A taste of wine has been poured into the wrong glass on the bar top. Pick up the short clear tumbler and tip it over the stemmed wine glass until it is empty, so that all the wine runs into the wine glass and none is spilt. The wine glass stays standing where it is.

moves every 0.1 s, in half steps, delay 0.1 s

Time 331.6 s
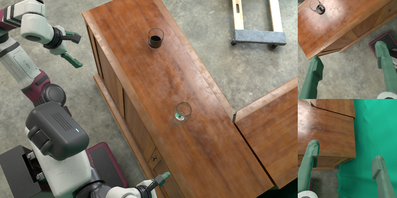C572 R538749250577562511528482406100e487720185 L454738373542589516515511402100e385724380

hold
L505502505
L515506510500502498500
L529512521499502494500
L547518535499504490500
L562526548500506488500
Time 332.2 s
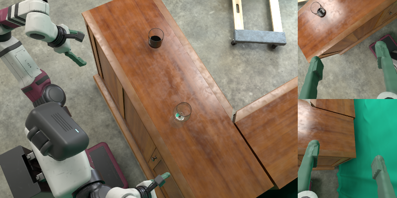C572 R538749250577562511528482406100e487720185 L459740376545588515514510401100e387725383

L570534557498506486500
L574538560498504484500
L574542558498504484500
L570546557498504484500e531546533
L566548556498504484500e526548528
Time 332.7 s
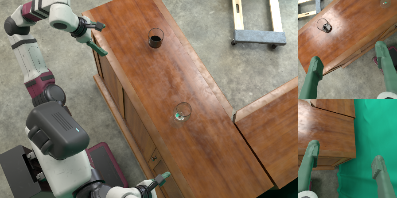C572 R538749250577562511528482406100e487720185 L480752394558581510509505401100e399740397

L562552556498502486500e528560528
L560556557498502486500e532568527
L560562559498502486500
L556566559498500486500
L552568558500500488500
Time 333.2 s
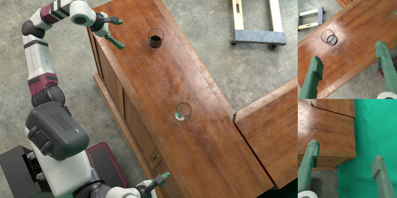C572 R538749250577562511528482406100e487720185 L494767408567574506507502400100e406755403

L546568555500498488500
L547570553500496488500
L545572553499496490500
L545574553499496490500
L545576553499496490500
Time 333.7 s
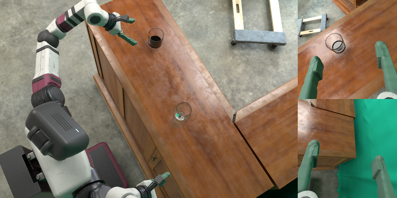C572 R538749250577562511528482406100e487720185 L508789425575566507509499400100e417779404

L545578551501494492500
L543580549501492492500
L540574544503492492500
L537564538503492494500
L528548528503492496500
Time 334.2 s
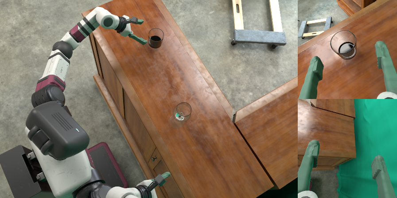C572 R538749250577562511528482406100e487720185 L519808437579561511514499401100e426792401

L518532517503494496500
L509516509502496498500
hold
hold
hold
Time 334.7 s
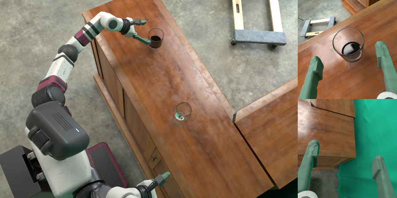C572 R538749250577562511528482406100e487720185 L522814440579559514518500402100e431796399

L502502500
L504510501
L510518499
L520534499
L528546500
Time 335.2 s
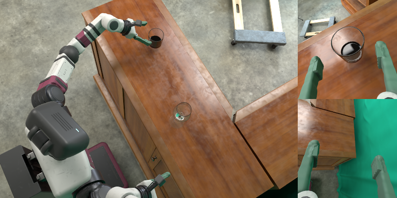C572 R538749250577562511528482406100e487720186 L524818440579559514518500402100e434797398

L530552500
L528550502
L524544504
L522538503
L520530503
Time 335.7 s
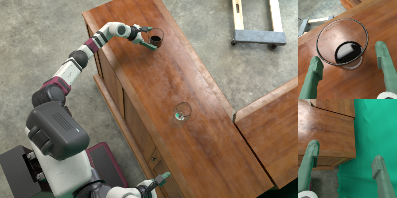C572 R538749250577562511528482406100e487720185 L532831441579559514517500401100e444800394

L518526505
L512518504
L508510501
hold
L500502500
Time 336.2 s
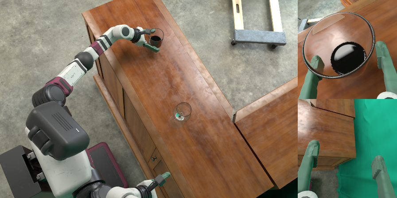C572 R538749250577562511528482406100e487720185 L535836442579559514518500402100e449800392

hold
hold
L500498500500500500460
L500498500500500500460
L500500500500500500460
L500500500500500500460
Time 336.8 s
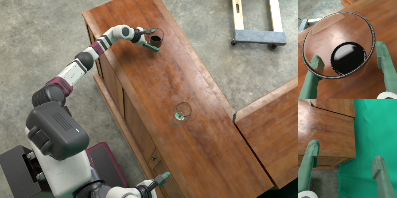C572 R538749250577562511528482406100e487720185 L535836442579559514518500402098e449800392

L500500500500500500460
L500500500500500500460
L500500500500500500460
L500500500500500500490
L500500500500500500490
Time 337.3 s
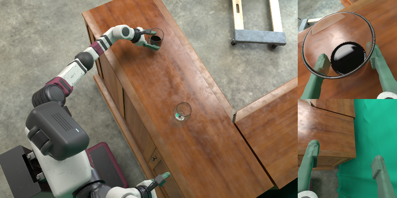C572 R538749250577562511528482406100e487720185 L535836442579559514518500402075e449800392

L500500500500500500490
L500498500
L500492500500502500500
L500480498500506500500
L503452494500514500500
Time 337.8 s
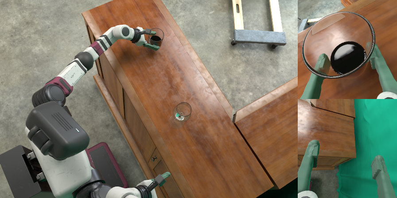C572 R538749250577563511528482406100e487720185 L535835442579559513516500401074e449799393

L504428486500522500500
L508412473500528500500
L516408458500532498500
L526414445500534498500
L532422434500534500500
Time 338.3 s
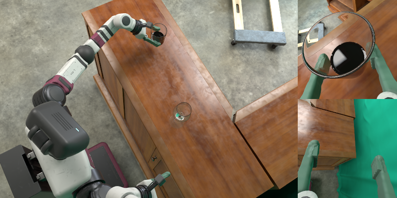C572 R538749250577562511528482406100e487720186 L537817437580559497496500400074e451791396

L537432425500534500500
L540440419501532496500
L541446417503530494500
L541452415505530495500
L543458413507530493500
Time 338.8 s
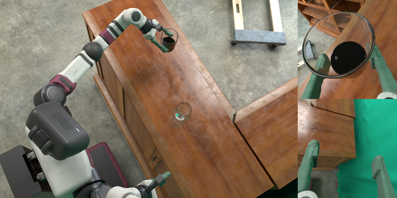C572 R538749250577563511528482406100e487720186 L549799414576558471463503407074e464781394

L543462413509528491500
L543466413512528490500
L544470411514526490500
L544474409518524489500
L542476409518524485500
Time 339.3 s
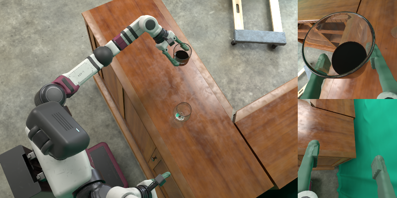C572 R538749250577563511528482406100e487720186 L561790393572556459443515419074e473779388

L537480413521524483500
L532484420523522483500
L529488429520518485500
L523490443516514488500
L512494461511510492500
